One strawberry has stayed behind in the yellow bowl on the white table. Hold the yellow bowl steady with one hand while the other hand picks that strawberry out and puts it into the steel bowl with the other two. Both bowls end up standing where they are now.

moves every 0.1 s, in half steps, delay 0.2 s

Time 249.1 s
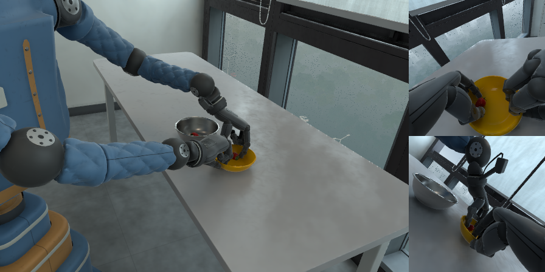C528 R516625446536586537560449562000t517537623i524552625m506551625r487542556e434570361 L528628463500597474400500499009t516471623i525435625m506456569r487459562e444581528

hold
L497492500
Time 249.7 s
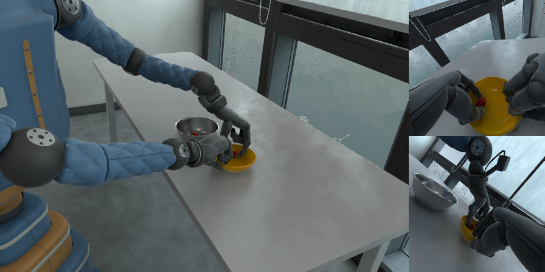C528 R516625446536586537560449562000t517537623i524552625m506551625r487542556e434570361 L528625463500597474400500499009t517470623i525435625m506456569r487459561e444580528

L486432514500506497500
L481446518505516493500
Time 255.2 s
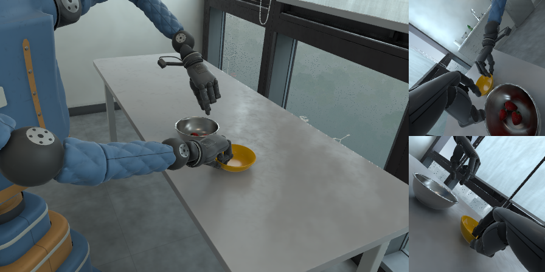C528 R516625446536586537560449562000t517537623i524552625m506551625r487542556e433570361 L506603489526596493458518589017t516476623i526431625m506456575r487460567e433519552

Rt501508497i500496498m500495497r500501500 Lt500503500i500497500
Rt500503499i500499499m500498499 L496494501t501509500i501492500
Rt500499500i500501500m500501500r500499500 L494490502t500514500i501487500
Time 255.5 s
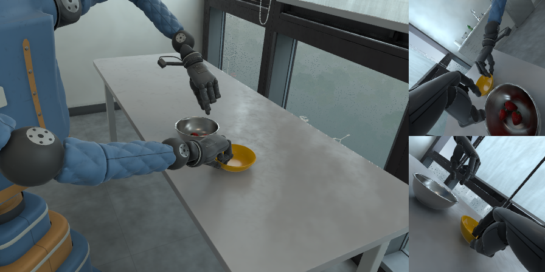C528 R516625446536586537560449562000t517537623i524552625m506551625r487542556e433570361 L506603489526596493458518589017t516477623i526430625m506456575r487460567e433519552

Rt500499500i500501500m500502500r500499500 L493486504t500512500i501489500
Rt500498500i500502500m500502500 L489480506
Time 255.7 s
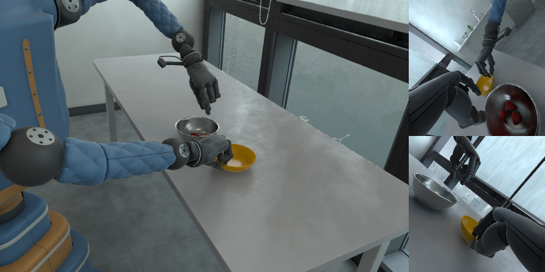C528 R516625446536586537560449562000t517536623i524553624m506551625r486543556e433570361 L506603490526596493458518589025t517482624i526425625m506456575r487460567e432519552

Rt500498500i500503500m500503500 L488474507
Rt500495500i501507500m500507500r500500502 L486472509
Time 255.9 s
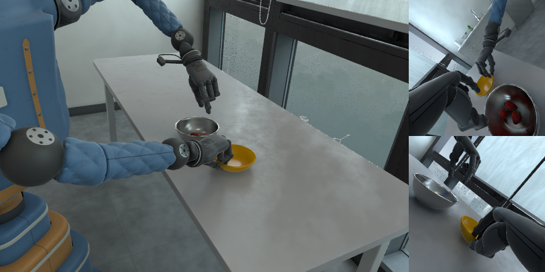C528 R516625446536586537560449562002t517535623i524554625m506553625r487542556e433570361 L505601490526596493458518589037t517490624i527418625m506456575r487460567e432518553

R496494498t500490500i501512500m500514500r500499505 L486472509
R492488496t500485500i501515500m500516500r500500506 L486472509
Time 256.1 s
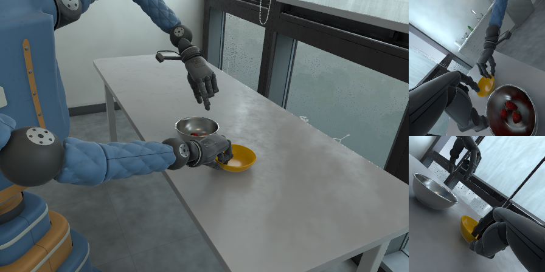C528 R516625446536586537560449562005t517533623i524556624m506554625r487542556e433570361 L504599491527596493458518589039t517491623i527416625m506456575r487460567e430516553

R487470490t500484500i502517500m500518500r500499506 L485470507
R480450482t500490500r500499505 L485470510
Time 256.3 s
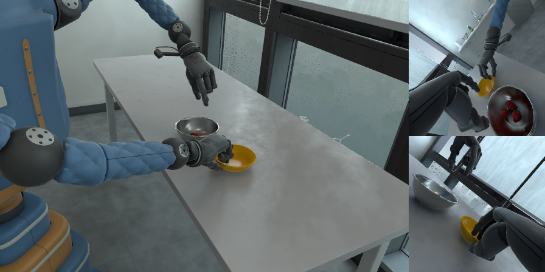C528 R515625446536586537560449562019t517527623i525563624m506563625r487541560e433570361 L503596492526596493458518589039t516492623i527416625m506456575r487460567e427514553

R474428475t500497500m500506500 L486470509
R470410473r500500502 L486472509
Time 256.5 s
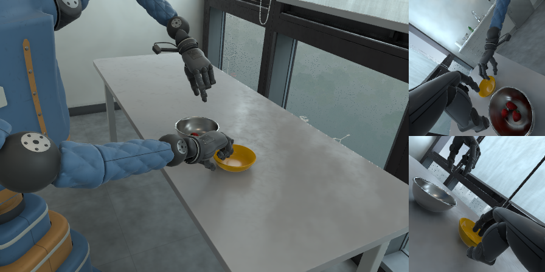C528 R514621444536586537560449561040t517517623i526574624m506574625r487541564e433571358 L501593493526596493458518589039t516492623i527416625m506456575r487460567e425512553

R470402473 L486474509
R471406474 L489478506
